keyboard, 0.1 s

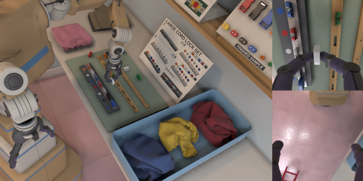R -211 803 412, 0 100 0, 63 0 77, 126, tips 0 -74 146, 0 74 147. L 26 1067 982, 1 100 0, 85 -1 52, 5, tips 0 10 145, 0 -11 146. Base. Camera 1153, 11 75 65, 99 -14 0

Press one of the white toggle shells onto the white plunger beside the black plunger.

L> a9 s10 x5
